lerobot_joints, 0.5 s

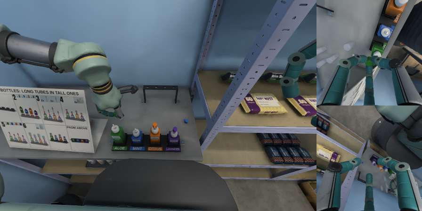R joints -29 130 89 124 -79 130 119, 228 -220 1315, 0 0 -100, -8 100 0, 45, tips 0 -31 147, 26 15 146, -26 15 146. L joints 119 41 -116 131 -109 86 -72, 397 183 1049, 11 3 -99, -66 -74 -9, 11, tips 0 13 145, 12 -7 146, -12 -7 146. Torso joints 414. Base. Camera 102 2 1446, 65 2 -76, 4 -100 0
{"right_j1.pos": -29.5, "right_j2.pos": 129.8, "right_j3.pos": 89.1, "right_j4.pos": 124.2, "right_j5.pos": -78.7, "right_j6.pos": 130.3, "right_j7.pos": 119.3, "right_grip.pos": 32, "right_thumb_x.pos": 0.0, "right_thumb_y.pos": -30.5, "right_thumb_z.pos": 146.7, "right_index_x.pos": 26.4, "right_index_y.pos": 15.2, "right_index_z.pos": 146.3, "right_middle_x.pos": -26.3, "right_middle_y.pos": 15.2, "right_middle_z.pos": 146.3, "left_j1.pos": 118.6, "left_j2.pos": 40.9, "left_j3.pos": -116.5, "left_j4.pos": 130.6, "left_j5.pos": -109.5, "left_j6.pos": 86.0, "left_j7.pos": -72.2, "left_grip.pos": 8, "left_thumb_x.pos": 0.0, "left_thumb_y.pos": 13.0, "left_thumb_z.pos": 145.1, "left_index_x.pos": 11.9, "left_index_y.pos": -6.7, "left_index_z.pos": 145.5, "left_middle_x.pos": -12.1, "left_middle_y.pos": -7.0, "left_middle_z.pos": 145.7, "t1.pos": 414.0, "forward.pos": 0.0, "left.pos": 0.0, "turn_left.pos": 0.0}

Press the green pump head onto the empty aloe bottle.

{"right_j1.pos": -29.5, "right_j2.pos": 129.9, "right_j3.pos": 89.1, "right_j4.pos": 124.2, "right_j5.pos": -78.8, "right_j6.pos": 130.3, "right_j7.pos": 119.3, "right_grip.pos": 32, "right_thumb_x.pos": 0.0, "right_thumb_y.pos": -30.5, "right_thumb_z.pos": 146.7, "right_index_x.pos": 26.0, "right_index_y.pos": 15.6, "right_index_z.pos": 146.8, "right_middle_x.pos": -25.9, "right_middle_y.pos": 15.6, "right_middle_z.pos": 146.8, "left_j1.pos": 118.0, "left_j2.pos": 43.7, "left_j3.pos": -117.5, "left_j4.pos": 135.9, "left_j5.pos": -111.2, "left_j6.pos": 86.1, "left_j7.pos": -67.6, "left_grip.pos": 8, "left_thumb_x.pos": 0.0, "left_thumb_y.pos": -7.0, "left_thumb_z.pos": 133.1, "left_index_x.pos": -15.1, "left_index_y.pos": 9.1, "left_index_z.pos": 124.6, "left_middle_x.pos": 15.7, "left_middle_y.pos": 8.2, "left_middle_z.pos": 124.7, "t1.pos": 414.0, "forward.pos": 0.0, "left.pos": 0.0, "turn_left.pos": 0.0}
